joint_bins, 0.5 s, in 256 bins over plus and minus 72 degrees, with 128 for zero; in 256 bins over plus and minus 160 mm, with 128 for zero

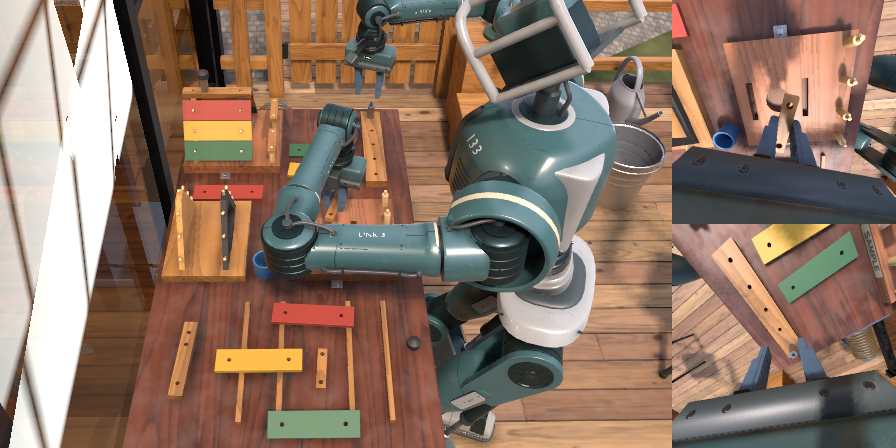R joints 92 72 -90 108 -89 92 -54, 420 -360 148, 0 0 -100, 100 0 0, 38. L joints 85 19 -87 108 -94 93 1, 376 12 125, 1 0 -100, -100 -4 -1, 17. Torso joints 389. Base. Camera 70 951 1098, 21 -66 -72, -95 -33 2

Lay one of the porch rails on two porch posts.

128 128 128 128 128 128 128 87 126 99 126 126 126 129 179 23 128 128 128 128
